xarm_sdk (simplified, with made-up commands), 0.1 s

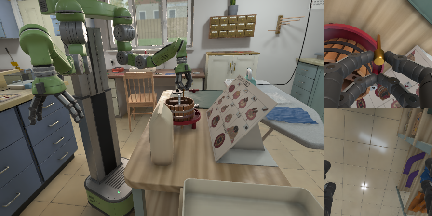R 393 -549 215, 0 0 -100, 84 55 0, 126, tips 18 -74 147, 18 74 147, -18 74 147, -18 -74 147. L 579 130 172, 21 -15 -97, 55 83 -1, 11, tips 19 14 146, 18 -12 146, -18 -7 146, -18 5 146. Base. Camera 998 -845 462, -48 80 -37, 86 50 -3
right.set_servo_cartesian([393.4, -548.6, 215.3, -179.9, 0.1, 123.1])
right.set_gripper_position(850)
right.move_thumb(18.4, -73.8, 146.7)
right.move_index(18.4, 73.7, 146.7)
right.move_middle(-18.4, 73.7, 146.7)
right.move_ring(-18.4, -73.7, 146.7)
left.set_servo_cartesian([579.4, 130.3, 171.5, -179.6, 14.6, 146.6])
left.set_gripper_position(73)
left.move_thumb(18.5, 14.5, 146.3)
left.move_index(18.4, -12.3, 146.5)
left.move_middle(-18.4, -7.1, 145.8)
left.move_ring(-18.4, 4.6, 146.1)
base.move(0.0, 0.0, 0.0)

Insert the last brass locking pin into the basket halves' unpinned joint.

right.set_servo_cartesian([393.2, -547.7, 215.8, -179.8, 0.1, 123.1])
right.move_index(18.4, 73.6, 146.7)
right.move_middle(-18.4, 73.6, 146.7)
left.set_servo_cartesian([601.8, 138.4, 179.9, -179.8, 15.0, 156.5])
left.set_gripper_position(0)
left.move_thumb(18.5, 7.0, 143.6)
left.move_index(18.4, -3.3, 142.7)
left.move_middle(-18.4, 1.2, 142.0)
left.move_ring(-18.4, -4.0, 142.1)
base.move(-0.1, 0.1, 0.0)
